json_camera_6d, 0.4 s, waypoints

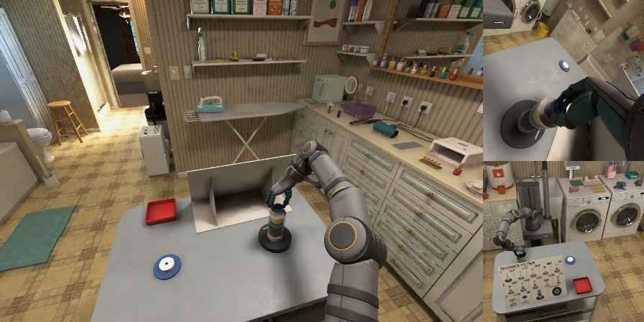R 126 155 736, 0 86 51, -97 11 -19, 24, tips 13 21 104, 18 58 105, 4 57 105. Base. Camera 1537, 0 -86 -51
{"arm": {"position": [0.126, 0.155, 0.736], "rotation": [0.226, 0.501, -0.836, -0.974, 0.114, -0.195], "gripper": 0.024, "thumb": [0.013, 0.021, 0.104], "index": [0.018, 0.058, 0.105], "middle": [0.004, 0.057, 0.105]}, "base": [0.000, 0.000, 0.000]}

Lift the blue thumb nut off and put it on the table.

{"arm": {"position": [0.133, 0.136, 0.721], "rotation": [0.132, 0.509, -0.851, -0.991, 0.066, -0.114], "gripper": 0.009, "thumb": [0.014, 0.032, 0.101], "index": [0.018, 0.049, 0.103], "middle": [0.004, 0.055, 0.104]}, "base": [0.000, 0.000, 0.000]}
